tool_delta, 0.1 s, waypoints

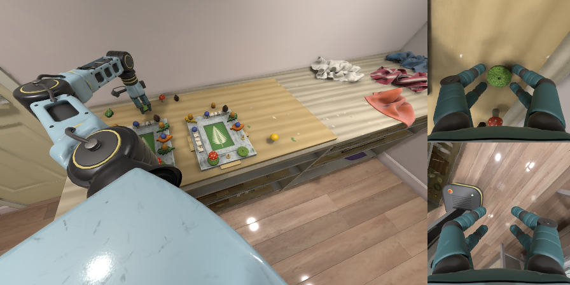R 461 374 -182, 0 100 0, 82 0 -58, 40, tips 18 -28 131, 19 28 131, -19 28 131, -19 -28 131. L -356 471 575, 0 100 0, -65 0 76, 42, tips 18 29 131, 19 -29 131, -19 -29 131, -19 29 131. Base. Head 46 53. Camera 1344, 0 80 60, 100 0 0

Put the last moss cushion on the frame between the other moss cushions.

R500500500500500499499t500500500i500500500m500500500r500500500 L499501500500500500487t500497499i500505499m500505499r500495499 B500500500 E495500
